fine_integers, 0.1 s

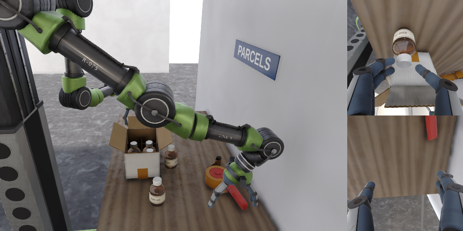R 622 -275 162, 0 0 -100, 100 0 0, 126, tips 0 -75 146, 12 74 147, -12 74 147. L 289 360 129, 6 -50 -86, 100 1 6, 43, tips 0 30 145, 12 -29 146, -12 -29 146. Base. Camera 342 -813 744, 13 89 -43, 99 -13 3
62241,-27513,16207,-22201,-22201,25,12610,0,-7484,14559,1151,7362,14674,-1152,7362,14674,28924,36041,12945,19063,18985,-4469,4258,0,3029,14505,1152,-2948,14647,-1152,-2931,14649,0,0,0

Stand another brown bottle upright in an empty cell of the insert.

62247,-27510,16202,-22193,-22193,11,12610,0,-7483,14560,1151,7360,14675,-1152,7360,14675,28930,36013,11095,19063,18997,-4457,4329,0,3062,14500,1152,-3000,14640,-1151,-2974,14643,2,-3,-3
